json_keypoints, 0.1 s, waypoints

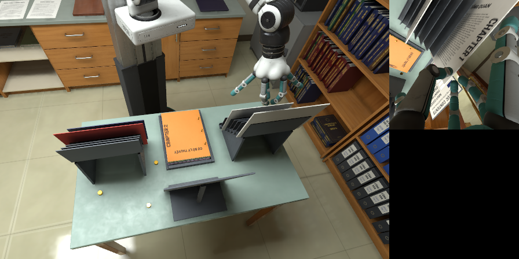R 745 109 471, 34 4 -94, 78 -57 26, 18, tips 0 -17 147, 111 -36 131, 10 13 146, -10 14 147, -113 -36 129. Base. Camera 990 -401 978, -43 37 -82, 56 83 8
{"arm": {"points": [704.7, 105.0, 583.4, 730.5, 120.4, 465.7, 760.4, 98.3, 475.6], "thumb": [0.0, -17.4, 146.8], "index": [110.5, -35.8, 131.4], "middle": [10.1, 13.4, 146.3], "ring": [-10.0, 14.4, 147.1], "little": [-112.6, -36.5, 129.4]}, "base": [0.0, 0.0, 0.000]}

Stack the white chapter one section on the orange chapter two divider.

{"arm": {"points": [746.1, 146.2, 619.2, 779.6, 146.6, 502.4, 811.3, 130.8, 517.8], "thumb": [0.0, -17.8, 146.7], "index": [113.7, -36.8, 128.1], "middle": [11.4, 14.1, 146.1], "ring": [-9.9, 14.1, 147.0], "little": [-112.4, -36.4, 129.6]}, "base": [0.0, -0.6, 0.001]}
